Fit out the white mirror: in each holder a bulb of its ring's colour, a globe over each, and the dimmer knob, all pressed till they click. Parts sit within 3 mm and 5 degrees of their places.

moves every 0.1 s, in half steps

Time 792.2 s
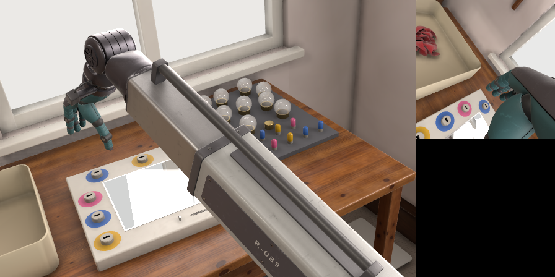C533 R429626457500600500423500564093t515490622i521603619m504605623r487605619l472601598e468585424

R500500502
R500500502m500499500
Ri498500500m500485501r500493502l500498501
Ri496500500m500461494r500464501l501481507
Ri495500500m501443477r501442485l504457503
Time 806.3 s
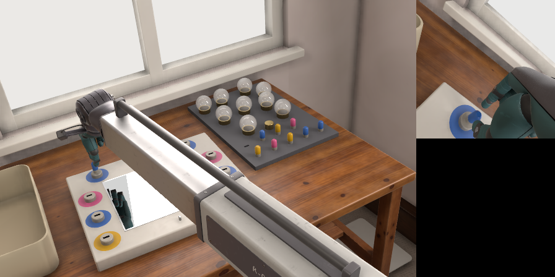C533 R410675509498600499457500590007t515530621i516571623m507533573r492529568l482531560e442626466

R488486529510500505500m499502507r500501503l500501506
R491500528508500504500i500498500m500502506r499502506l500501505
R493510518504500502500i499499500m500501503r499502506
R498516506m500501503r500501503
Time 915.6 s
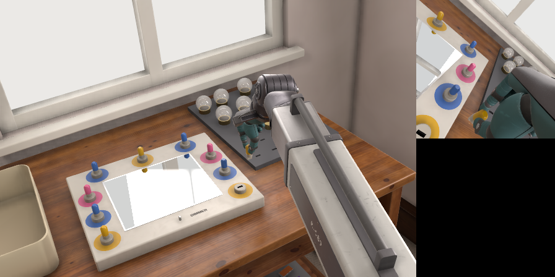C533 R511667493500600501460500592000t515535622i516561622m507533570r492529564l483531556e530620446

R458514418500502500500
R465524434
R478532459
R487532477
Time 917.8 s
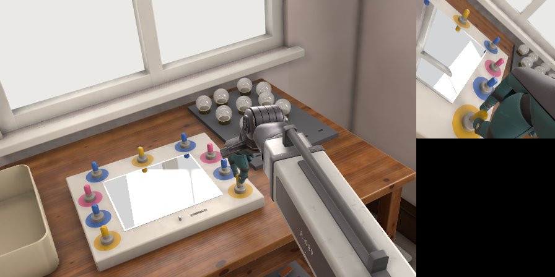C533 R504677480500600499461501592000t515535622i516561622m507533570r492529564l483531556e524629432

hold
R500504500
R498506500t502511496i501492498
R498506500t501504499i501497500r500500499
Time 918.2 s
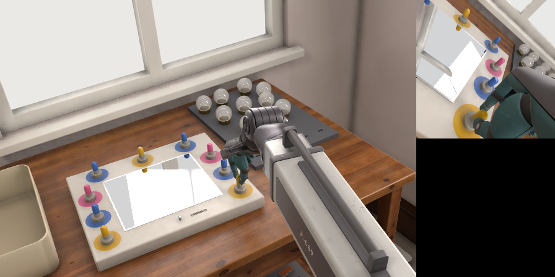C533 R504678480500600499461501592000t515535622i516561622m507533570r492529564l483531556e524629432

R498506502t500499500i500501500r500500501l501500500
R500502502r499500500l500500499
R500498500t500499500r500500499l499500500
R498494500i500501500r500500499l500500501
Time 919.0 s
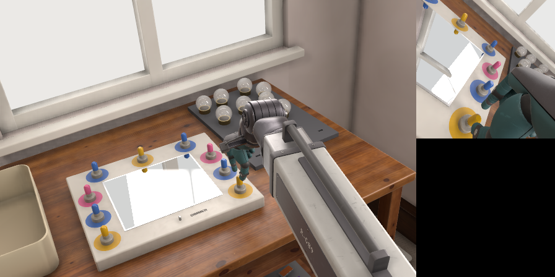C533 R504673481500600499461501592009t515527622i515569623m507533574r492528569l482531560e524626432

R490488530i500501500m500501506l500499507
R492500530m500500507l500501507
R495510520m500502507r500501503l500502505
R498516506r500501503
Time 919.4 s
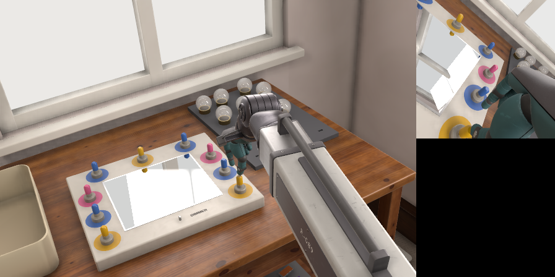C533 R503674486500600499461501592011t515526622i515569623m507535584r492530576l482532568e522625438

R500518496
R502518494m500501502r500501501l500500502
R502522496
R502524498
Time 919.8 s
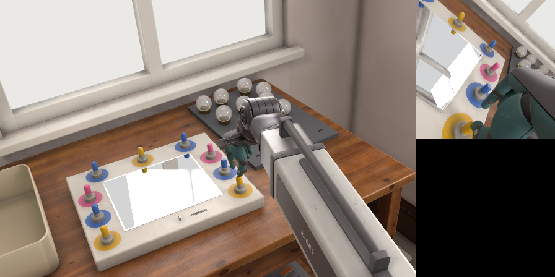C533 R503675485500600498461501592008t516530620i515569623m507536587r492531578l482532570e523627437

R502524498500500500500t499495503
R500522500t500493504
Rt499491505
Rt499489505
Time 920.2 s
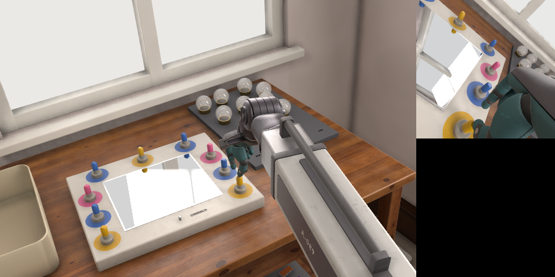C533 R503675484500600498461502592006t515532619i515569623m507536587r492532578l482532570e523627437

Rt499488505
Rt499487505
R498516504t499486505
R496508508t499485504
R496498508t499485504
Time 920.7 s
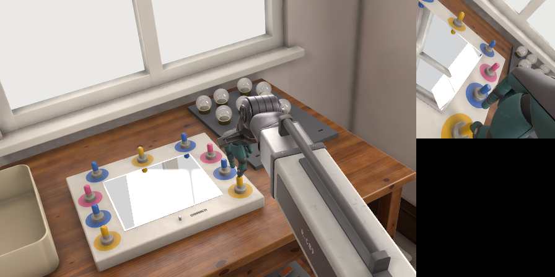C533 R503674485500600498461502592009t515528622i515569623m507536587r492532578l482532570e522626438

R496488504t499486502
R498478502t500494500
R498474500t501506498
R498476500t501509498
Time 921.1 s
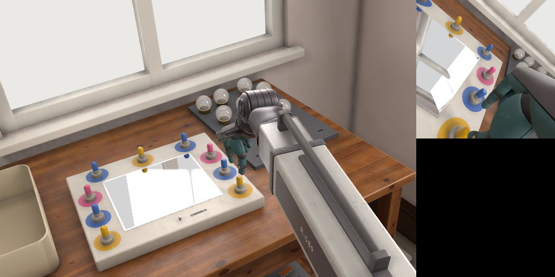C533 R502671486500600498461502592019t515518624i515569623m507536587r492532578l482532570e522623438

R498480502
R500486502t500504499
R500492502
hold
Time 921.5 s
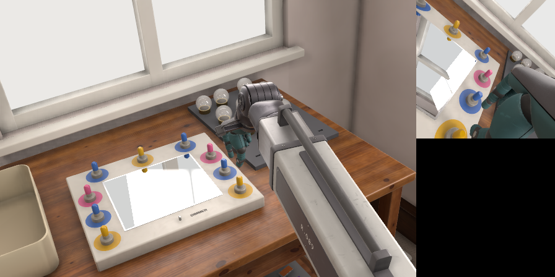C533 R503667486500600499461501592012t515525622i515569623m507536587r492532578l482532570e522620438

hold
hold
E503508
E512531
E523558
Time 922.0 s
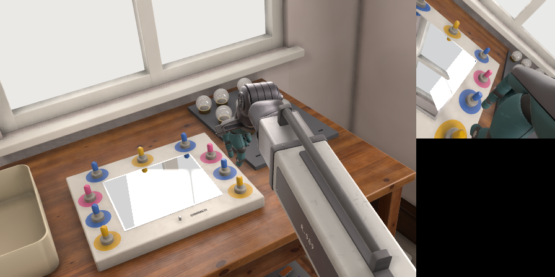C533 R503667486500600499461501592012t515526622i515569623m507536587r492532578l482532570e522620438

E529574
E526567
hold
hold
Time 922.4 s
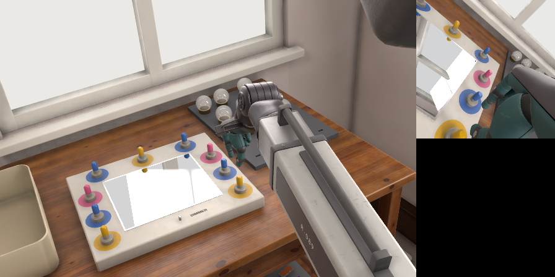C533 R503667486500600499461501592012t515526622i515569623m507536587r492532578l482532570e522620438

hold
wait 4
Ri500501500
Rt500494501i501509500m499504507
Rt499482502i503521500m498520525
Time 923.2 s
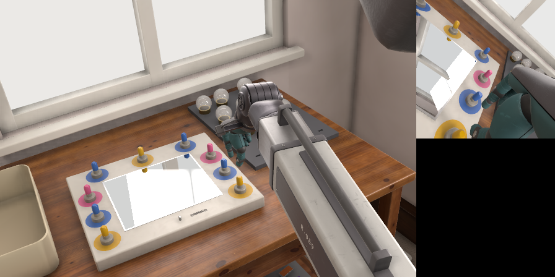C533 R503667486500600499461501592012t515526622i515570623m507536587r492532578l482532570e522620438

Rt500471501i504528497m497544534
Rt500471499i507525496m501560526
Rm502544511
Ri504506498m502527500
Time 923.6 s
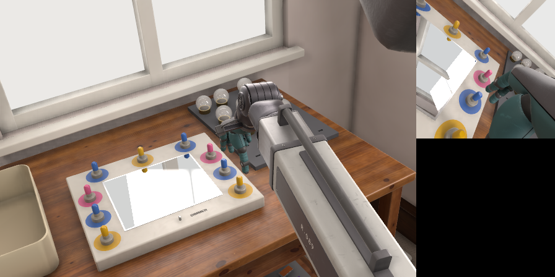C533 R503667486500600499461501592091t515493623i522602620m505595624r492532578l482532570e522620438

Rm501510499
hold
B500499500
B500493500
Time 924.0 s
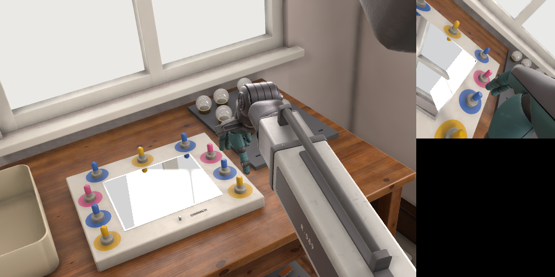C533 R503667486500600499461501592093t515490622i524603619m506605623r492532578l482532570e522620438

B499484500
B498474500
B498464500
B498456500
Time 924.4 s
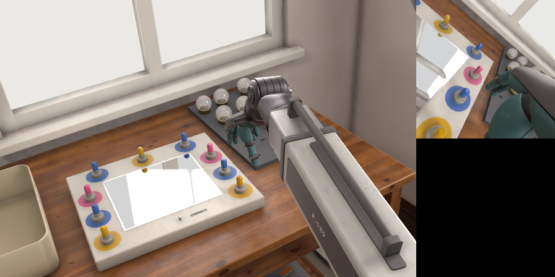C533 R509667493500600499461501592093t515490622i524603619m506605623r492532578l482532570e529620446

B498449500
B497443499
B496438499
B496435500
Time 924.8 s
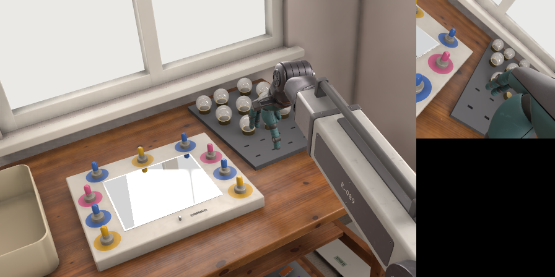C533 R526667511500600499461501592093t515490622i524603619m506605623r492532578l482532570e545620463

B497432500
B497431500
B497432500
B496434500
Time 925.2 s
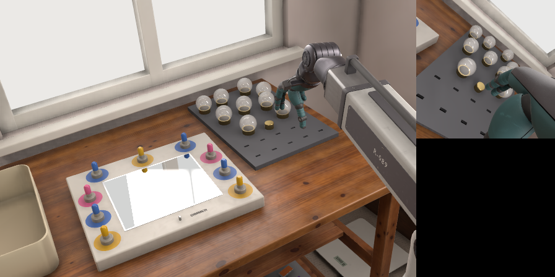C533 R546667533500600498461501592093t515490622i524603619m506605623r492532578l482532570e565620485

B496437499
B497443499
B498449500
B498456500
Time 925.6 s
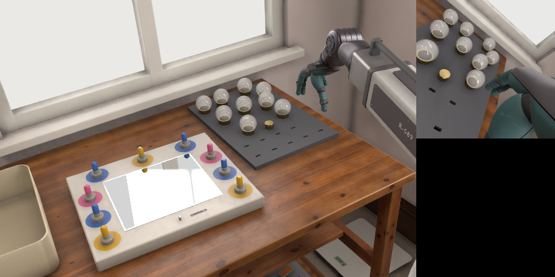C533 R563667551500600498461501592093t515490622i524603619m506605623r492532578l482532570e582620503

B498464500
B498473500
B499483500
B500492500
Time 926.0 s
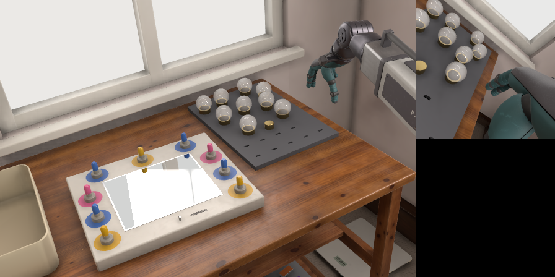C533 R571667560500600498461502592093t515490622i524603619m506605623r492532578l482532570e590620512

hold
hold
hold
hold
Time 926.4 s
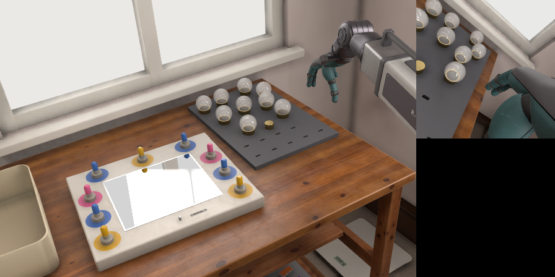C533 R571667560500600499461501592093t515490622i524603619m506605623r492532578l482532570e591620513

R488490500t500503500i500497501m500497500
R474482497t500507500i500494502m500494500
R452482495500496500500t500509500i500492503m500491500
R432490496500494500500t500510500i500492503m500489500
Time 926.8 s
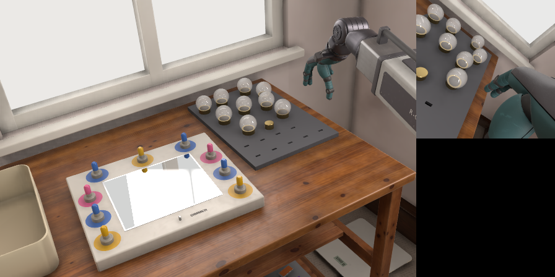C533 R566664560500600499460501592087t515497622i524598621m506599623r492532578l482532570e586618512

R414496494500492500500t500510500i500494502m500489500
R404502493502490500500t500509500m500496500
R400506492502488500500t500503500i500495501m500496500
R400508492500486500500t500501500i500495501m500497500
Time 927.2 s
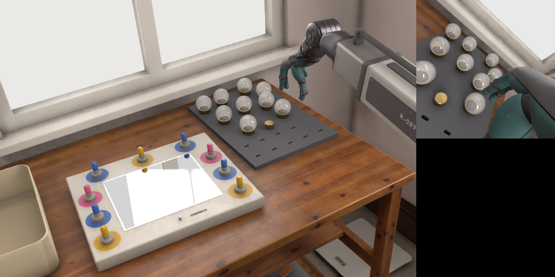C533 R549664559501600499455501589070t515506622i524592622m506590623r492532578l482532570e571618512

R400510492500486502500t500501500
R402512490502488502500t500499500i500501500m500499500
R408516491502490502500t500503500i500499500m500497500r500499499l501500499
R420520494500492500500t500500499i500502500m500499500r499500500l500500501
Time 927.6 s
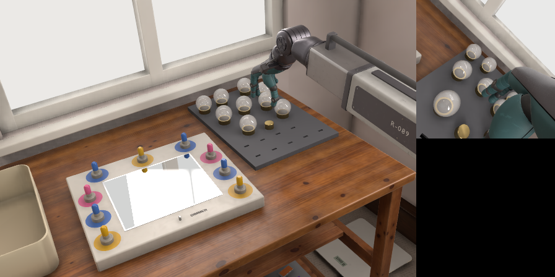C533 R526667556500600500446500584065t515507623i524588623m506587623r492531578l482532570e556620513

R438524495i500501500
R454526496500498502500t500500499i500499500m500501500
R474522499
R488518500
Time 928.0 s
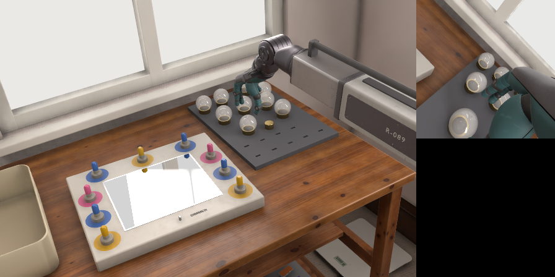C533 R516672555500600500444500583064t515508621i524588623m506586623r491532578l481532571e547624513

R498512502t500500501
hold
hold
hold
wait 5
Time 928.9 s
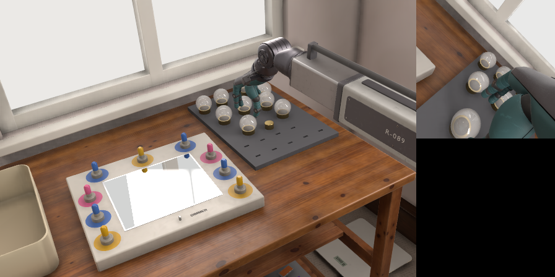C533 R515673555500600500444500583064t515508622i524587623m506587623r491532578l481532571e547625513

R500512500
R500526500
R500536500
R498540500
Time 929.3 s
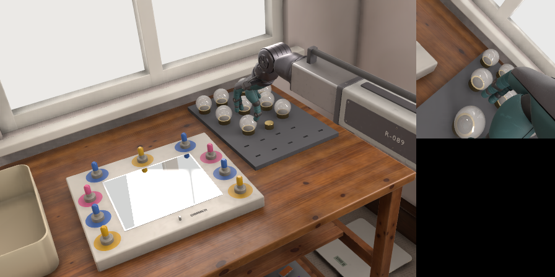C533 R515677555500600500444500583064t515508622i524587623m506587623r491532578l481532571e547629513

R498534500
R500526500t500502500i500499500m500498500
R500518500t500505500i500496500m500495500
R500510502i500496500
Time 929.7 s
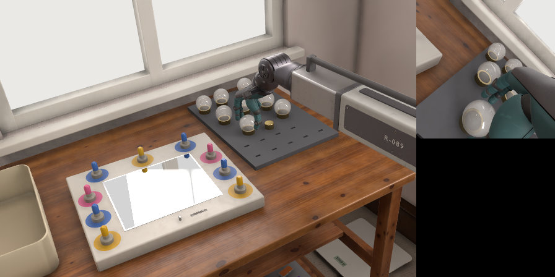C533 R515684555500600500444500583060t515510622i524585623m506585623r491532578l481532571e547634513

Rt500504500i500496500m500495500
Ri500496500m500495500
Ri500496500m500494500
Rt500502500i500496500m500494500
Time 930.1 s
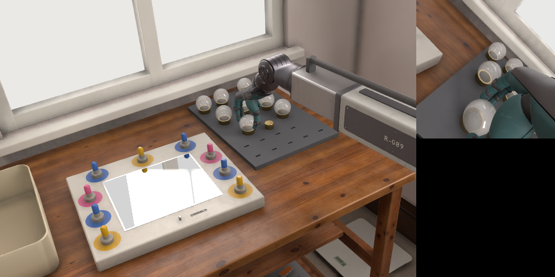C533 R515684555500600500444500583051t515513622i524581623m506579623r491532578l481532571e547634513

Rt500503500i500496500m500494500
Rt500504500i500496500m500499500
Rt500499500i500495500
Rt500499499i500494500
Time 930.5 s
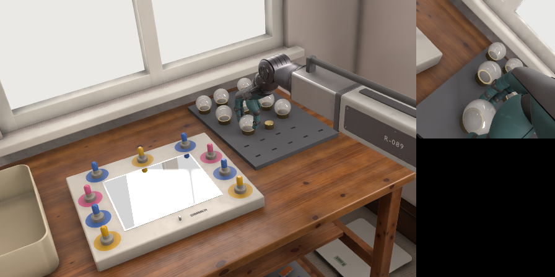C533 R515684555500600500444500583047t515514623i524576623m506576623r491532578l481532571e547634513

Rt500508498i500497499m500494498r501499498l501500499
Rt501519496i499495499m500490497r501499496l502500497
Rt502525495i499491499m500488497l502499496
Ri499490499r500499496l502499496
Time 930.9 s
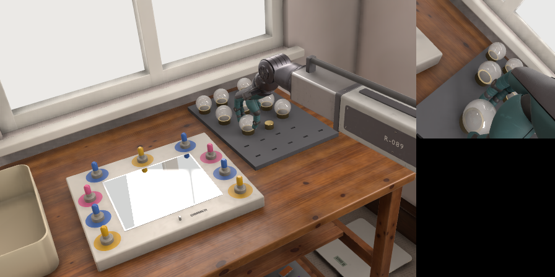C533 R515684555500600500444500583043t515516622i524575623m506574623r492531576l482531568e547634513

Rt501522495i499489499r500499496l502499496
Rr500499496l502500496
Rr500499496l501499496
R498490500m499488496r500499496l501499496
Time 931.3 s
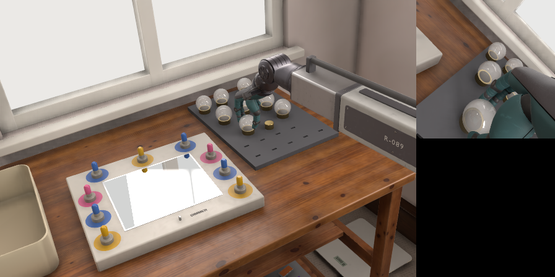C533 R515684555500600500444500583043t515516622i524575623m506574623r492530572l484530562e547634513

R496478499r500499496l500500497
R489460496r500499496
R477448492500498500500i499489498m500488497r500499496l500501499
R455442482500496500500t502522495r500500496l500501498
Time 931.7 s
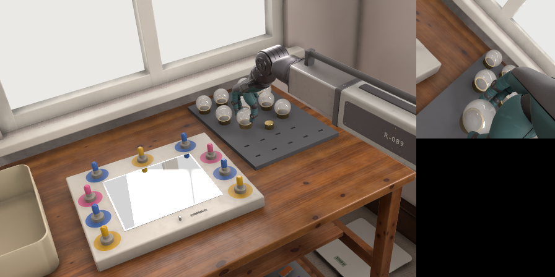C533 R513677554500600500444500583043t515516622i524575623m506574623r492528567l483530559e545628512

R432446471500492500500
R415458466500488500500
R409474463500486500500r500500497
R407482463500484500500
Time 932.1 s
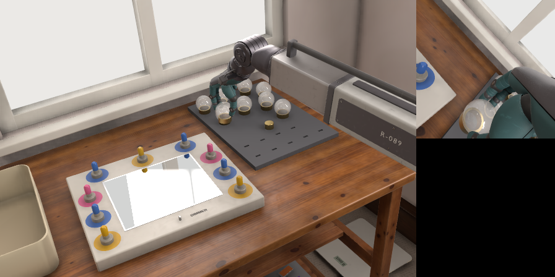C533 R496667547500600500438500578043t516516622i524574623m506573623r492529565l483531557e532620508

R406488461500484500500
R406490461500482502500
R407490461500482502500
R407490463500482502500
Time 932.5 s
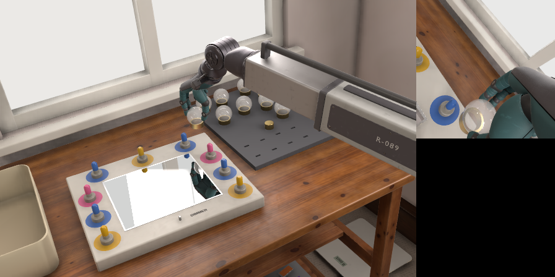C533 R478665540500600501429500571043t516516622i524574623m506573623r492528564l483531557e516618504

R406490461498482500500
R406490461498484500500
R407490463500486502500
R413492464500488502500
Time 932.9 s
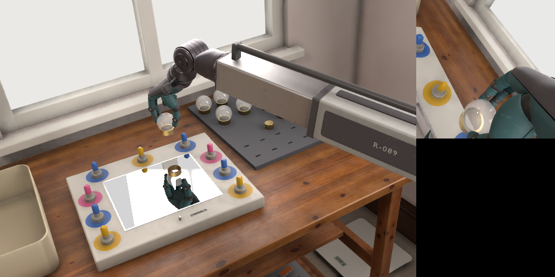C533 R456663530501600500420501560043t516516622i524574623m506573623r492528564l483531557e499616500

R421496467500490502500
R434504474500492502500
R449512481
R468516486500498500500
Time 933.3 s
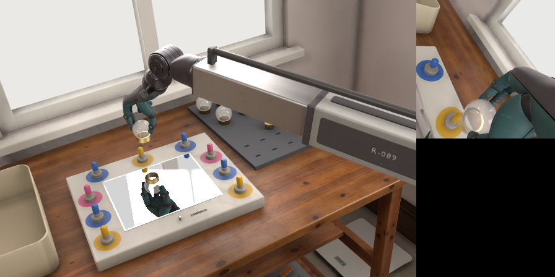C533 R442663525500600500417500556043t516516622i524574623m506573623r492528564l483531557e486616497

R485514493
R496508499
hold
hold
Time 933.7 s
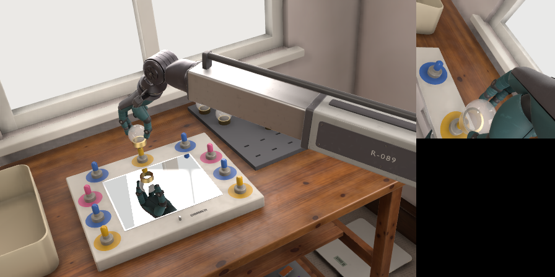C533 R439666523500600500417500555043t516516622i524574623m506573623r492528564l483531557e484618496

hold
hold
R498516502t502527493i498486498m500486495r499501499
R496532501502500500500t504542484i497478495m500478491l501500502
R498540502t505549478i497473493m499474489l501500501
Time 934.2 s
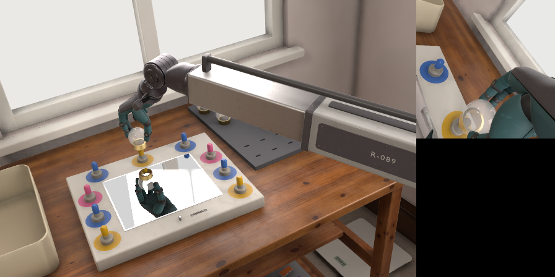C533 R438668523500600500417500555043t516516622i524574623m506573623r492529564l483531557e484621496

R500542500t505551476i497472492m499472488
R502538500
R502530500i498471492r500500498
R500524502
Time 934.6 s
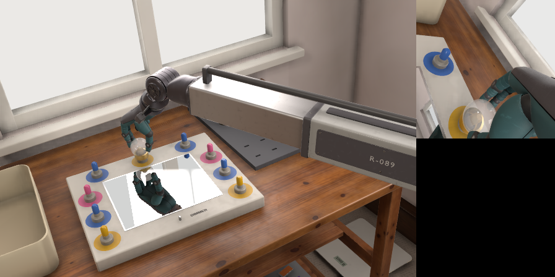C533 R438677523500600501417500555041t515517622i523574623m505572623r492529564l483531557e484628496

R500518502
R502516500
R502518500
R502522500
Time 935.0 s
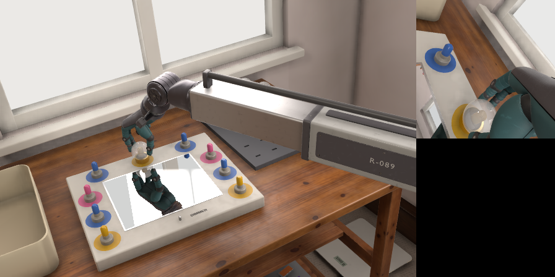C533 R438679523500600501417499556041t514517622i525573623m506572623r492529564l483531557e484630496

R502528500
R502530500
R502530500
R502530500
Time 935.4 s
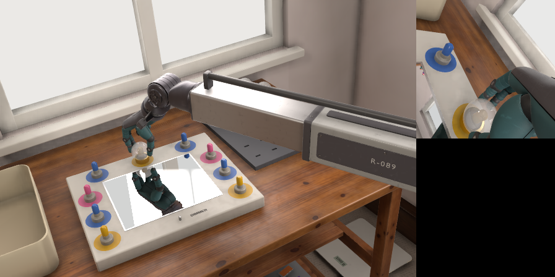C533 R438680523499600502417499556041t514517622i525573623m506573623r492529564l483531557e484631496

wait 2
R502518500t503528492i498486498m500486496r500500499
R500506502t501500500i500501500m500501500r500500501l500500501
R500502502t500499500r499500500l499500500
R500498502r500500499l500500499
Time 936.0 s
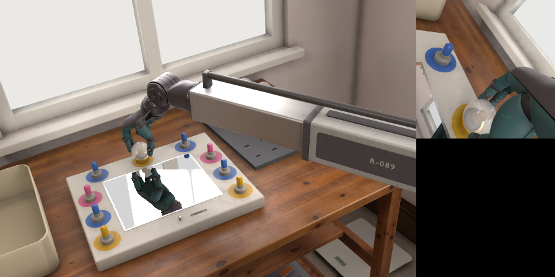C533 R438680523500600501417500556045t514515622i525575623m506574623r492529565l483531557e484630496

R500494502t500500499i500501500m500501500r500500499l501500500
R500492502l501500500
R502484500t500497499i500504500m500504500r500500501l500500501
R504474503t500495500i499508500m500508500r499501507l500499505
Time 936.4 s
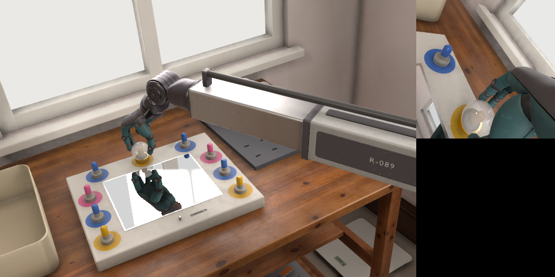C533 R438678523500600501417500555048t514513622i525577623m506576623r492529565l483531557e484629496

R509456506t501494500i499510500m500510500r499501506l500501509
R519442509500502500500i499509500m500509500l500500506
R543436522500508500500i499505500m500505500r500501503
R567440534500514500500i500501500r500501503l500500505
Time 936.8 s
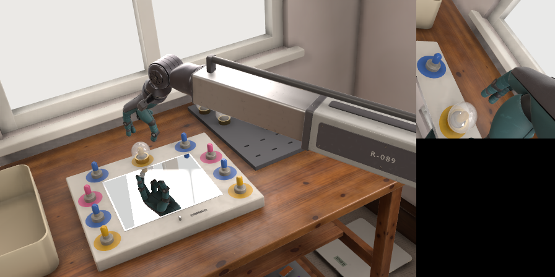C533 R443667525500600501418499558065t515507622i524588623m506587623r492530572l482531563e488619497

R586460544500520500500t500501500i500499500r500501503
R593482545500526500500r500501503
R597498548500530500500r500501503l500501502
R597504548500532500500l500501502
